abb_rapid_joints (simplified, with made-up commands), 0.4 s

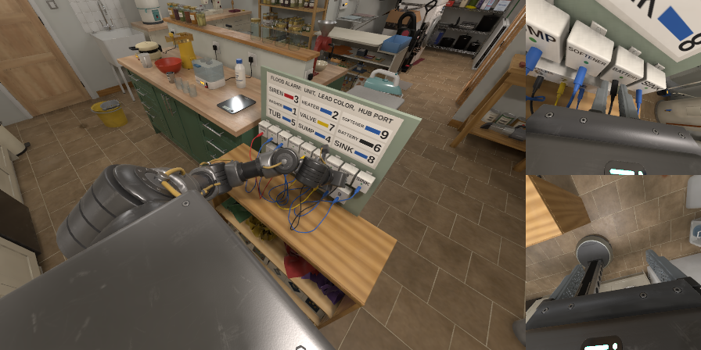R joints -20 135 30 127 -64 33 155, 392 -382 443, 0 0 -100, 0 -100 0, 110. L joints 33 36 -36 109 -41 -57 -76, 633 228 207, 78 -16 -61, 7 -94 34, 19. Torso joints 870. Base. Head 48 47. Camera 103 59 745, 46 51 -73, 74 -67 0
T_ROB_R: MoveAbsJ [-20.4,134.5,30.2,127.3,-63.8,33.0,155.1], v10, fine, tool0;
T_ROB_R: g_MoveTo 110.0;
T_ROB_L: MoveAbsJ [32.9,35.9,-35.9,108.7,-40.9,-56.9,-76.3], v10, fine, tool0;
T_ROB_L: g_MoveTo 19.1;
Set_torso [869.6];
Set_base [0.0,0.0,0.0];
Set_head [48.0,47.0];

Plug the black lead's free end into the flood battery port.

T_ROB_R: MoveAbsJ [-20.3,134.4,30.0,127.2,-63.9,33.0,154.9], v10, fine, tool0;
T_ROB_L: MoveAbsJ [32.4,40.1,-33.8,124.0,-56.0,-66.0,-59.9], v200, fine, tool0;
Set_base [0.1,0.0,0.0];
Set_head [47.8,47.0];
